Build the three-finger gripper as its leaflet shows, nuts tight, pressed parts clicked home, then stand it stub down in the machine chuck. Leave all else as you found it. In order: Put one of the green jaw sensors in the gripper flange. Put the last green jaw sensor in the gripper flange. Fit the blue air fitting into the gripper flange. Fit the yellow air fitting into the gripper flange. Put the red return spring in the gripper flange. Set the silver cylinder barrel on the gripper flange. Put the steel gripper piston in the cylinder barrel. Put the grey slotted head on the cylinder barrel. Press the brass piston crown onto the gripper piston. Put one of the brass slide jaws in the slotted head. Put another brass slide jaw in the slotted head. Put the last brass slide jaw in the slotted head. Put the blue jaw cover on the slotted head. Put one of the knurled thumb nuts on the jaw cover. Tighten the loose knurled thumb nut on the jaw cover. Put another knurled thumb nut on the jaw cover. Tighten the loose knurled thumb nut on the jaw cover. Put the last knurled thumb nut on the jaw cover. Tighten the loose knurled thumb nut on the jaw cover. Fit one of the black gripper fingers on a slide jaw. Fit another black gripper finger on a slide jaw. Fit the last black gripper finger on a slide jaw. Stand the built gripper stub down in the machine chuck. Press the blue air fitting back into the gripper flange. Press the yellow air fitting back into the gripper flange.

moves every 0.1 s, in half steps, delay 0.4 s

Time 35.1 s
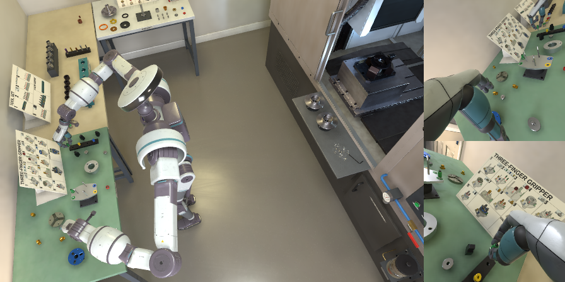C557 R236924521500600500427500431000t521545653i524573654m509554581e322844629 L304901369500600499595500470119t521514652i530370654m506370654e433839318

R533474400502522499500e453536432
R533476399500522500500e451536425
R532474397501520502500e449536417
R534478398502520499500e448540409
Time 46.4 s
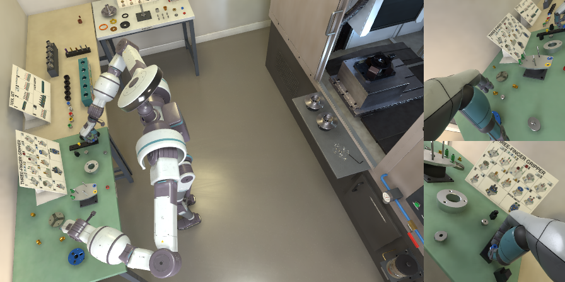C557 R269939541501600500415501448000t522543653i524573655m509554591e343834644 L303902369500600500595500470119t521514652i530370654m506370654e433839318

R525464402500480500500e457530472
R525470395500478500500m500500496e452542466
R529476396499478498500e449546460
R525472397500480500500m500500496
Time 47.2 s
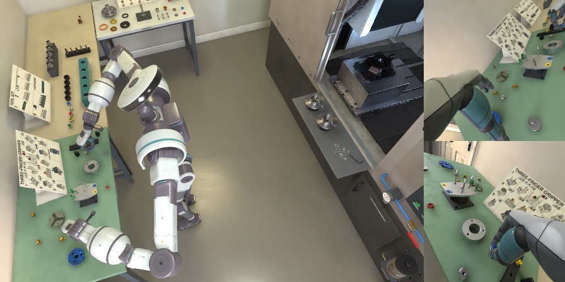C557 R276924514500600500426500433000t521544653i524573655m509554582e333841637 L303901369500600499595500470119t521514652i530370654m506370654e433839318

R527472396497478499500
R527472396498478501500
R528472398500480500500
R527478396500480500500
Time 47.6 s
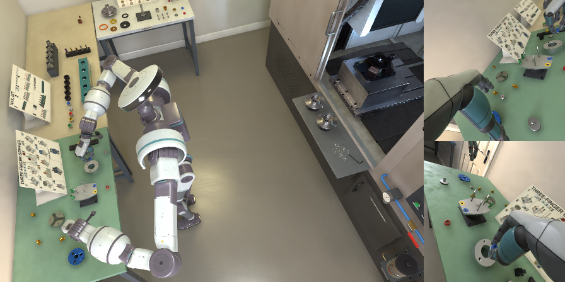C557 R283918489500600501439501421000t521544653i524573655m509556579e320851625 L304902369500600499595500470119t521514652i530370654m506370654e433839318

R527490396498478501500e445526406
R524512410498482501500e458526418
R517536435e480534439
R512548465
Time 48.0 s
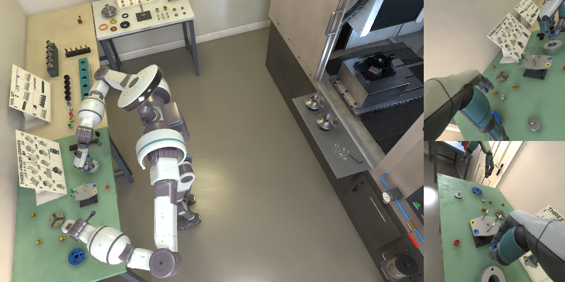C557 R288913470500600500450500413001t521544653i524573655m509556578e307858608 L303901369500600499595499470119t521514652i530370654m506370654e433839318

R506544487
R502528499
hold
hold
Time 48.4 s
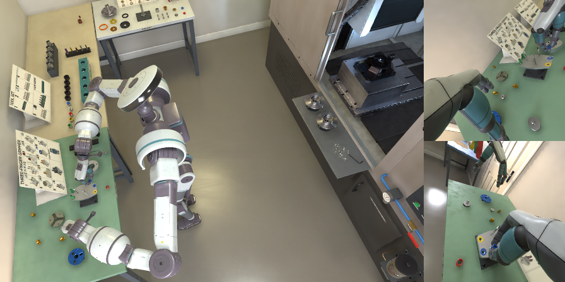C557 R293916451500600500461500408001t521544653i524573655m509556578e298864591 L303902368500600500595500470119t521514652i530370654m506370654e433839318

hold
hold
R500502500502500499500
hold
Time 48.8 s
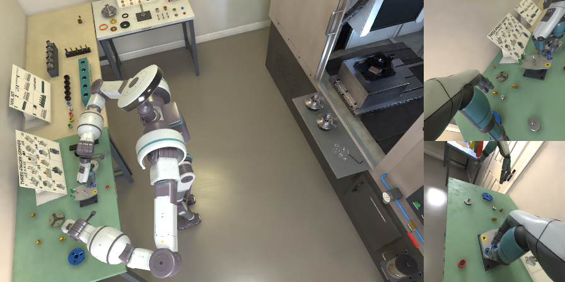C557 R294921450500600500460500408001t521544653i524573655m509556578e300868589 L304901369500600499595500470119t521514652i530370654m506370654e433839318

R500504500501500497500
R500506500
R500508500
R500508500
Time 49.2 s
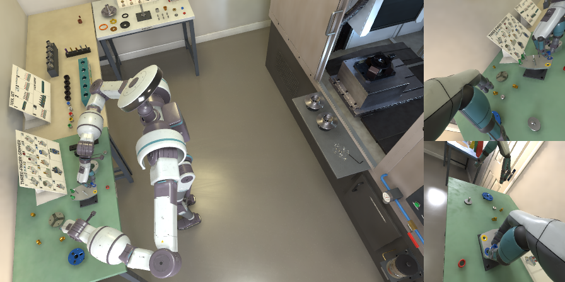C557 R294921450500600500460500408001t521544653i524573655m509556578e299868589 L304901369500600500595500470119t521514652i530370654m506370654e433839318

R500506500
R500506500
R500510500
R500512500
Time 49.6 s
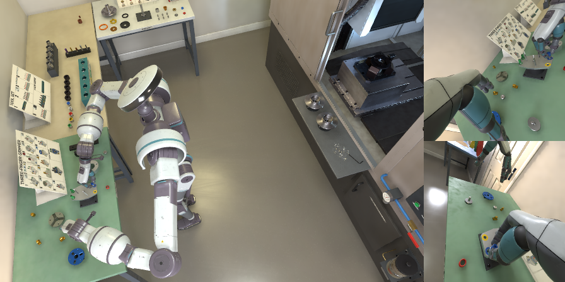C557 R294923450501600501460501408000t521544653i524573655m509556578e299868589 L303902369500600500595500470119t521514652i530370654m506370654e433839318

R500500500
hold
R498500501t502507498
hold
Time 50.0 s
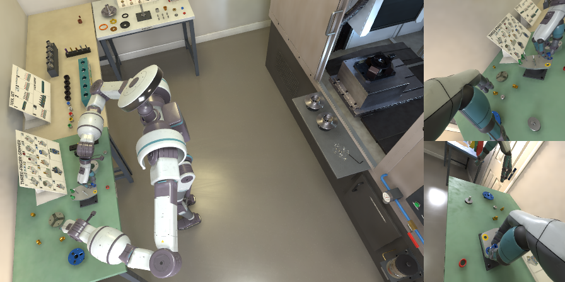C557 R294923450501600500460501408000t521544653i524573655m509556578e300869589 L304901369500600500595500470119t521514652i530370654m506370654e433839318

hold
hold
hold
R500502500
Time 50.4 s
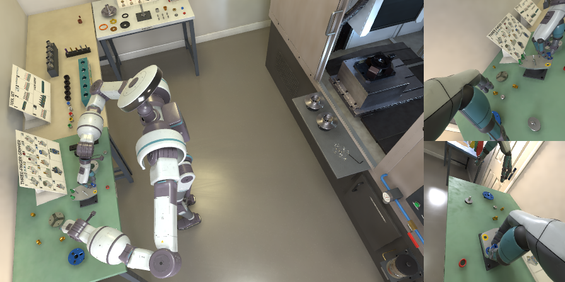C557 R294923450501600501460501408001t521544653i524573655m509556578e300869589 L303902369500600500595500470119t521514652i530370654m506370654e433839318

R502504499
hold
R502504499
R502504499
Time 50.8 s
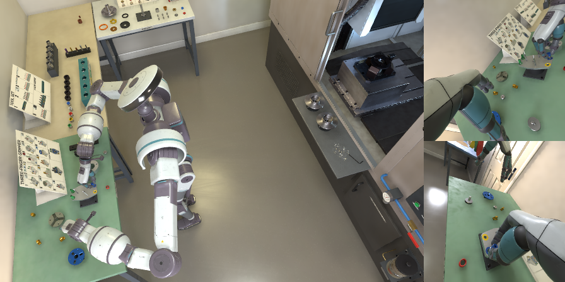C557 R294923450501600501460501408001t522544653i524573655m509556578e300869589 L304901369500600500595500470119t521514652i530370654m506370654e433839318

hold
hold
R501504502
R501504504
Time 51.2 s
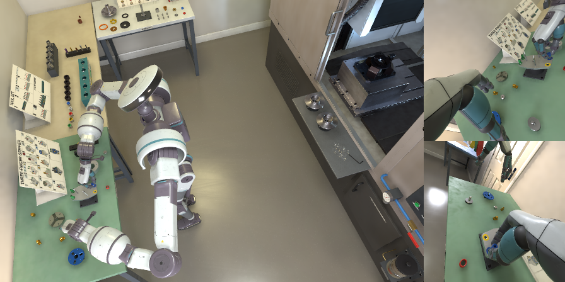C557 R294923450501600501460501408000t522544653i524573655m509556578e300869589 L304901369500600500595500470119t521514652i530370654m506370654e433839318

hold
R499502503
R497504503
hold
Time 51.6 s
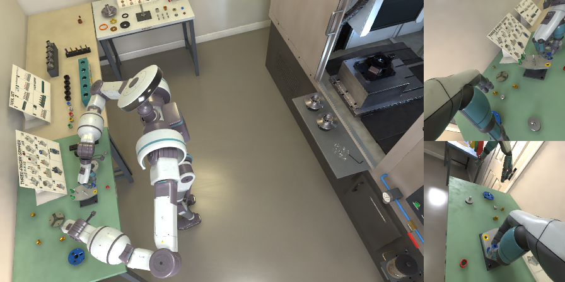C557 R294923450501600501460501408000t522544653i524573655m509556578e300869589 L304902369500600500595500470119t521514652i530370654m506370654e433839318

R498504501
hold
R497504499
R500504500
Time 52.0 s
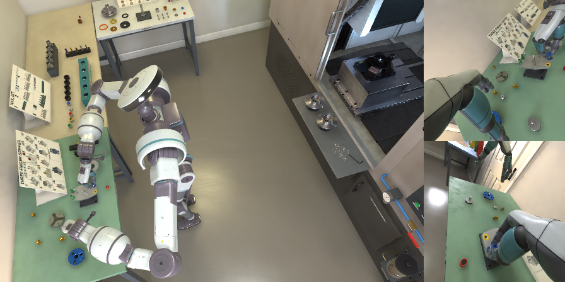C557 R294923450501600500461501408000t522544653i524573655m509556578e300869589 L304902369500600500595500470119t521514652i530370654m506370654e433839318

hold
hold
hold
R498504501
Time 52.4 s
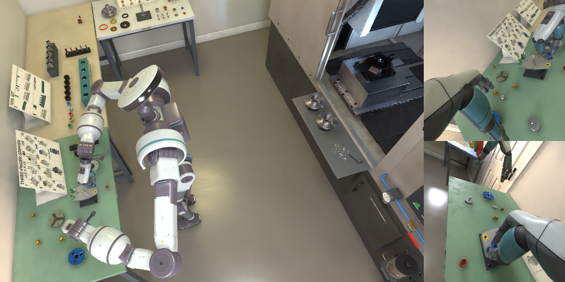C557 R294923450501600500460501408000t522544653i524573655m509556578e300869589 L304901369500600500595500470119t521514652i530370654m506370654e433839318

R496504500
hold
R499504498
hold
R502504499
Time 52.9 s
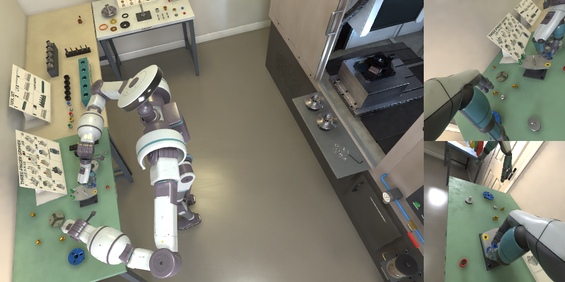C557 R294923450501600500460501408000t522544653i524573655m509556578e300869589 L304901369500600500595500470119t521514652i530370654m506370654e433839318

R504504500
R503504503
R501502504
R500500504
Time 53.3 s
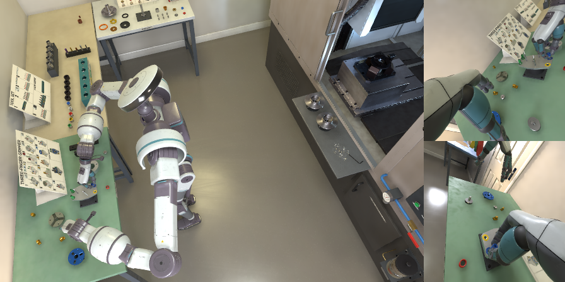C557 R294923450501600501460501408000t522544653i524573655m509556578e300869589 L304901369500600500595500470119t521514652i530370654m506370654e433839318

R500502504
R498504505t500504499i501494498m500499501
R497506503t500505499i501493498m500499502
R496506501
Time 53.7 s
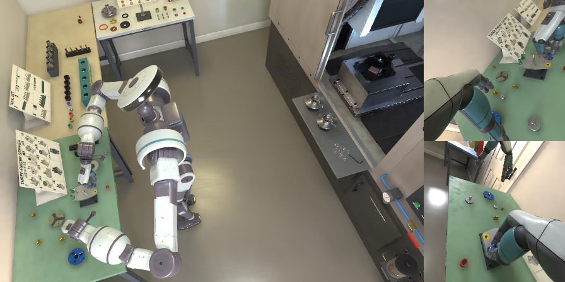C557 R294924450501600501460501408000t522544653i524573655m509556578e300870589 L303901369500600500595500470119t521514652i530370654m506370654e433839318

R496504500t500507498i501492498
R497502499
R499502498t500506498i501494498
R501504497t500505498i501495498
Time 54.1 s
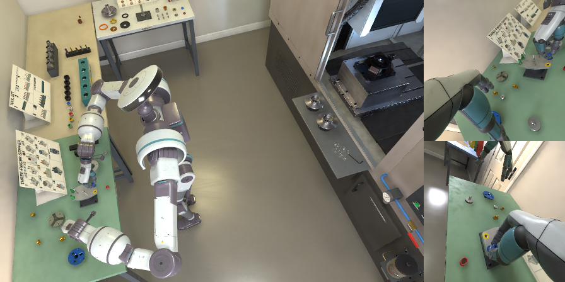C557 R294924451501600500460501408001t522543653i524573655m509556579e300869590 L304901369500600500595500470119t521514652i530370654m506370654e433839318

Rt500505499m500500501
R502502499t500506499m500500502
hold
hold
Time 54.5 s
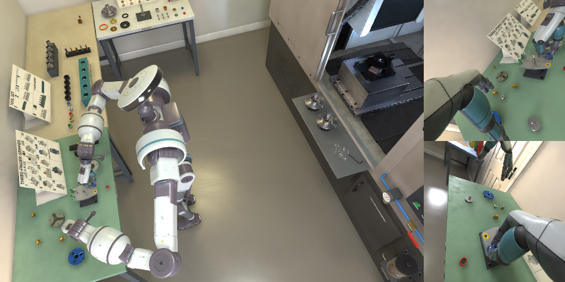C557 R293925450501600501460501408001t522543653i524572655m509555580e300870589 L304901369500600500595500470119t521514652i530370654m506370654e433839318

Rt500505499i500496499
Rt500502499i500498499
Rt500499500i501500500
Ri500501500
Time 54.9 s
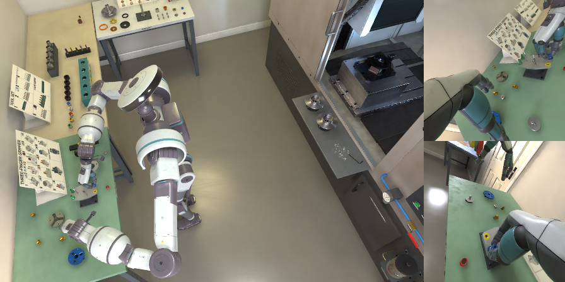C557 R294925450501600501460501408001t522543654i524572655m509555582e301870589 L304901369500600500595500470119t521514652i530370654m506370654e433839318

Rt500499500
Rt500499500i499501500
Rt500498500i499502500
Rt500494500i499505500m500500501
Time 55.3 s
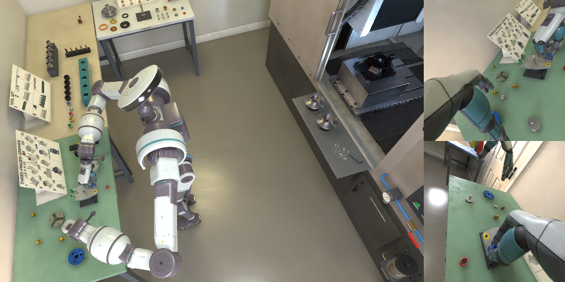C557 R294925450501600501460501408003t521541654i525573655m509555582e300870589 L304901369500600500595500470119t521514652i530370654m506370654e433839318

Rt500496500m500500503
Rm500497506
Rm500498506
R500496500i500501500m500499505
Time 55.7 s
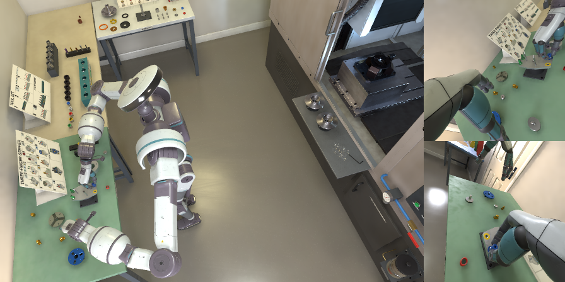C557 R294925450501600501460501408005t521540654i524575655m509555582e301870589 L304901369500600500595500470119t521514652i530370654m506370654e433839318

R500488500
R500480500m500500503
R500474500m499501503
R500476500
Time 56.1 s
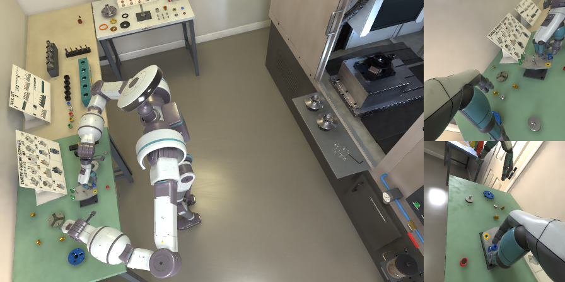C557 R294925450501600501460501408010t521536654i523579655m509553588e301870589 L303901369500600500595500470119t521514652i530370654m506370654e433839318

R500478500
R500486500
hold
hold
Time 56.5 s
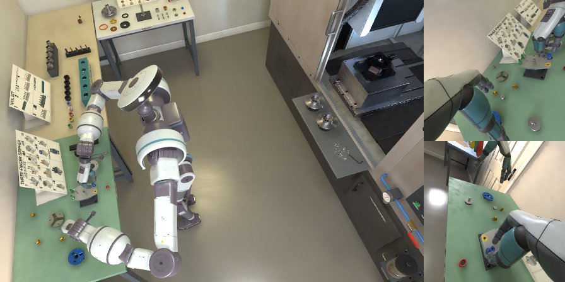C557 R294921450501600501460501408010t521536654i523579655m509554592e300869589 L303901369500600500595500470119t521514652i530370654m506370654e433839318

Rt500503499
Rt500506499i500497500
Rt500506499i500496500
Rt500504500i500496500
Rt500503500i500496500
Rt500503500i500496500
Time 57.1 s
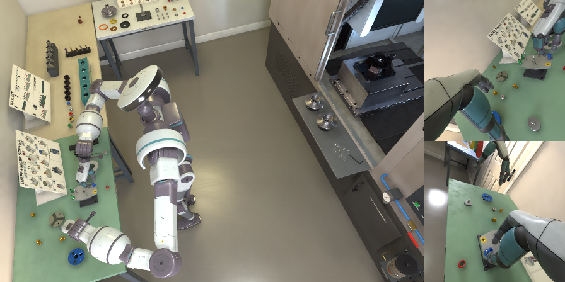C557 R294918450501600501460501408010t521537654i523580655m508554592e299868589 L303902369500600500595500470119t521514652i530370654m506370654e433839318

Rt500503500i501495500
Rt500503500i501495500
Rt500503500i501495500
Rt500503500i500495500
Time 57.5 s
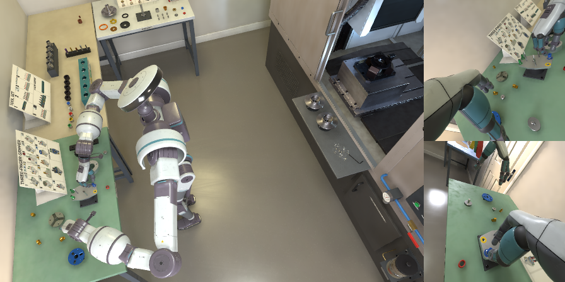C557 R294918450501600501460501408002t521542653i524575655m508554593e299868589 L304901369500600500595500470119t521514652i530370654m506370654e433839318

Rt500503500i500495500
Rt500503500
Rt500504500
Rt500502500i501496499
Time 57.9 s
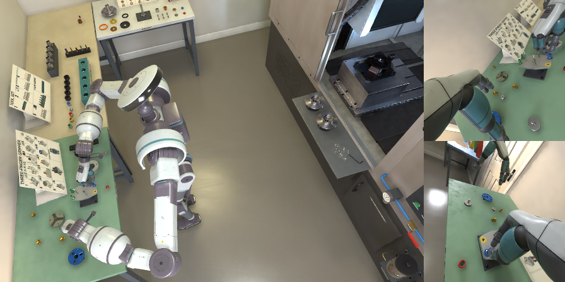C557 R294918450501600501460501408000t522546653i525569655m508554593e299868589 L303901369500600500595500470119t521514652i530370654m506370654e433839318

R499502498t500506498i501492498m501500497
R499504498t500506498m501499496
Rt500507498
Rt500508498i501493498m500500496
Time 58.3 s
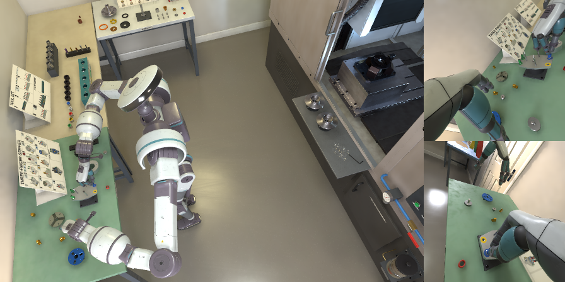C557 R294918450501600501460501408000t522549653i525566656m508554593e299868589 L303901369500600500595500470119t521514652i530370654m506370654e433839318

Rt501508498m500500496
Rm500500496
Rt501504499i501496499m500500496
R501502502m500501499
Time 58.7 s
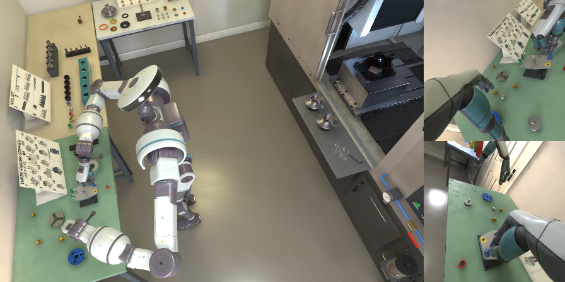C557 R294919450501600501460501408000t521549653i525565655m509553589e299868589 L303902369500600500595500470119t521514652i530370654m506370654e433839318

R501506502m500501502
R500506500t500504499m500500504
R500506500m500500504
R500506500i500497499
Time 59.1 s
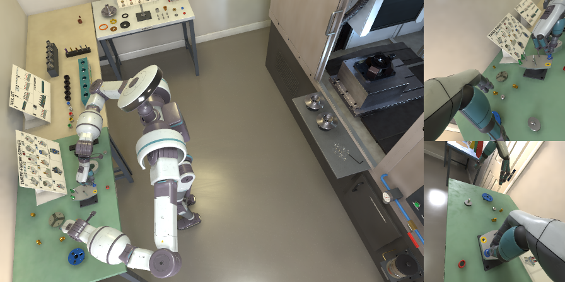C557 R294919450501600501460501408000t521549654i525565655m509554584e299868589 L304901369500600500595500470119t521514652i530370654m506370654e433839318

R500506500m500500502
R500506500
R500508500t500503499i500499500m500500502
R498510501i500501500m500500502
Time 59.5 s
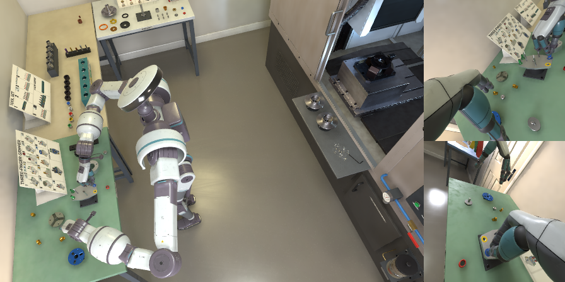C557 R294920450501600501460501408000t521549654i525565655m509554588e299868589 L303901369500600500595500470119t521514652i530370654m506370654e433839318

R500500500t500505499i500498500m500500502
Rt501510497i501492497m500500499
Rm500500496
Rt500502499i500499499
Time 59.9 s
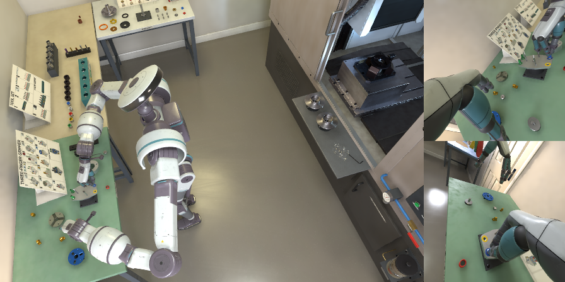C557 R294921450501600500460501408000t521548654i525565655m509554590e300869589 L304901369500600500595500470119t521514652i530370654m506370654e433839318

Rt501502500i500501501m500500499
Rm500500503
Rt501504499m500500504
R498502501t501508498i501493498m500500501
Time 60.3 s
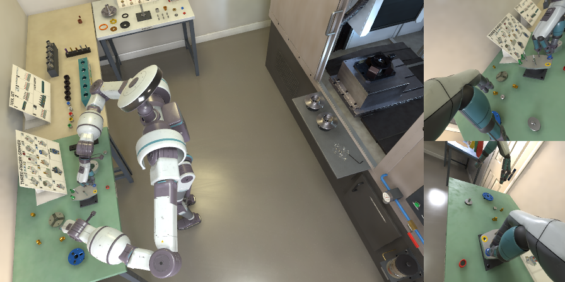C557 R294921450501600501460501408000t521548654i525563654m509554588e300869589 L303902369500600500595500470119t521514652i530370654m506370654e433839318

R498500501t501508498m500500497
R497484503t501508498
R494466507500498500500t500503499i500498499m500500496
R479466532500490500500t501501500i500499500m500500501
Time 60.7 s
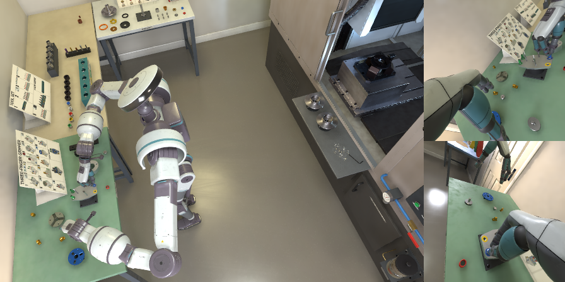C557 R294921450501600501460501408000t521549654i525566655m509554590e300869589 L304901369500600500595500470119t521514652i530370654m506370654e433839318

R460484561500480500500m500500503
R447502582500474500500t501503499m500500505
R443512588498472501500m500500504
R443518588499472498500
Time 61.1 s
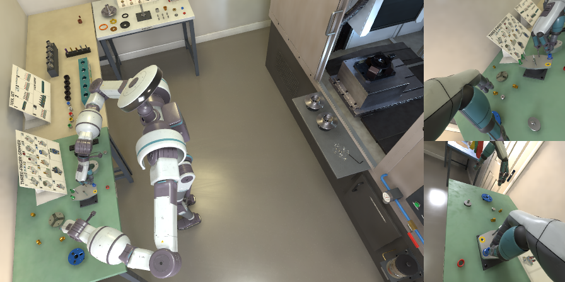C557 R293916451501600500462501408000t521549654i525564655m509554586e299867590 L303901369500600500595500470119t521514652i530370654m506370654e433839318

R444522585499472498500t501504499e524456555
R443520583500472500500t501505499i500498500
R441520584500472500500
R444520585499470498500t501505499i501497499
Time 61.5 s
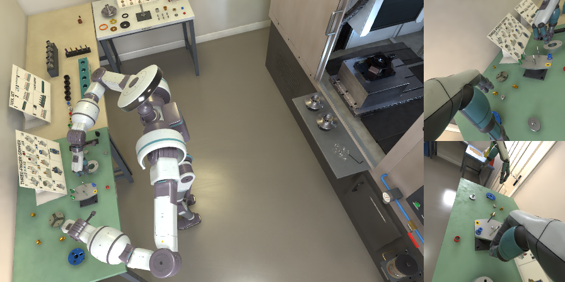C557 R282917468500600501480501402000t521548654i525565655m509554591e303857604 L303901369500600500595500470119t521514652i530370654m506370654e433839318

R444520587500470500500t501507498i501493498m500500498
R444520585500472500500t501507498m500500496
R444522585502472499500i501493498
R443520583502470499500t501505498i501495498m500500497e501496504
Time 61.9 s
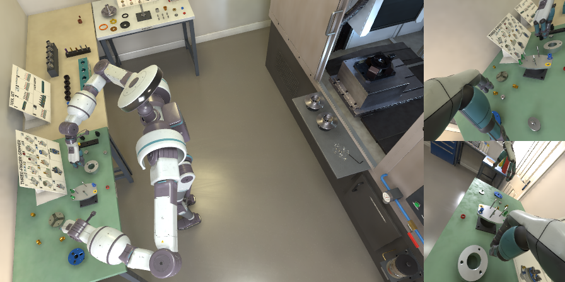C557 R272921484500600501498501400000t521550654i525566655m509554592e308849614 L304901369500600500595500470119t521514652i530370654m506370654e433839318

R443520583500470500500i501495499e497496499
R444522585500470500500t501506498i501495498e493500494
R446522584503470501500t501509497i501491497m500500498
R451520576503474501500m500500496
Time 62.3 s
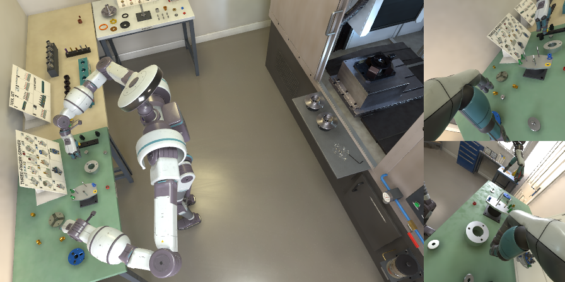C557 R260925502500600500519500402000t521550654i525566655m509554589e312848618 L304901369500600500595500470119t521514652i530370654m506370654e433839318

R457514565503478501500
R467512548504482500500t502508498m500500496
R479510532504488500500m500500496
R488506518
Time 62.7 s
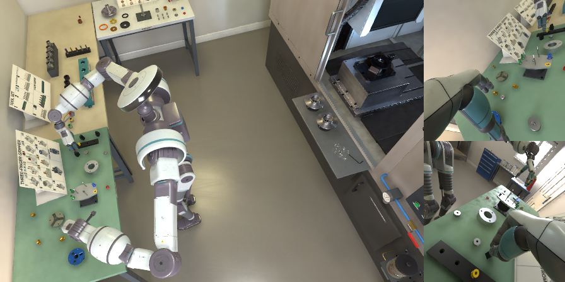C557 R247930522500600499542499409000t520551653i525566655m509554586e311848618 L304902369500600500595500470119t521514652i530370654m506370654e433839318

R496502506502498499500i501492498m500501498
R500500500t501507498
Ri501493498m500501501
Rt501505498i501495498m500500503
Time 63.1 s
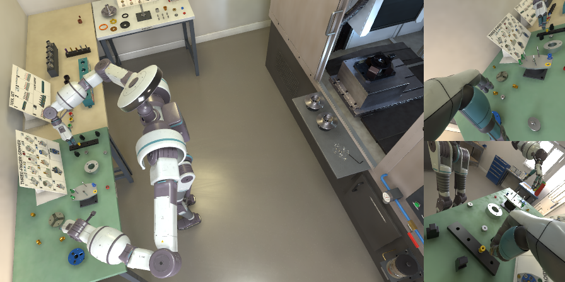C557 R241932531500600499552500415000t520551653i525566655m509554581e309850615 L303901369500600499595500470119t521514652i530370654m506370654e433839318

Rt501504499i500496499m500499506
Rt502506498i501494498m500499506
Rt502508498i502492498m500500501
Rt501507498i501493498
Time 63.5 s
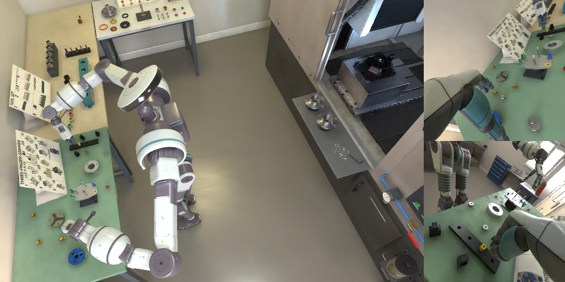C557 R241932532500600500553500415000t520550653i525566655m509555580e309850615 L304901369500600500595500470119t521514652i530370654m506370654e433839318

Rt501507498
Rt501503499i500497499m500500501
Rt501502499i500498499m500500504
Rm500500505
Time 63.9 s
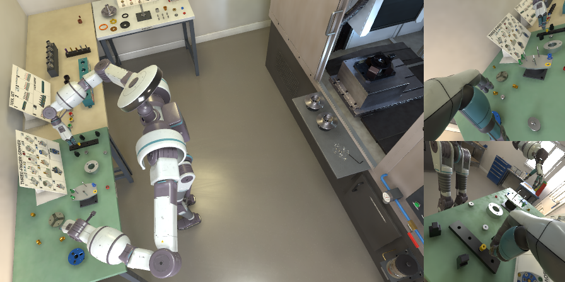C557 R241932532500600500553500415000t521550653i525566655m509554586e309850615 L303901369500600500595500470119t521514652i530370654m506370654e433839318

Rt501503499i500501500m500500505
Ri500501500m500500504
Rm500500503
hold
Rm500500501
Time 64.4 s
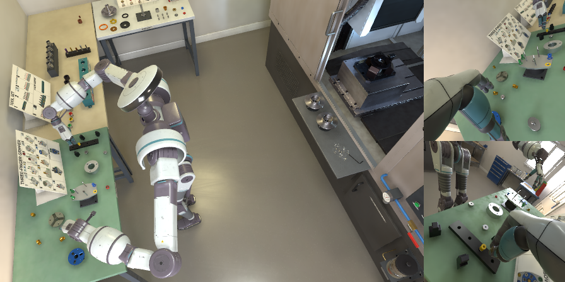C557 R241932532500600500553500415000t520548654i525564655m509555587e309850615 L303901369500600500595500470119t521514652i530370654m506370654e433839318

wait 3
R505504502
R510510504t501499500i499506501m500500501
R516516509t501490500i498515502
R519522510501500502500t501484500i497521501e511496511
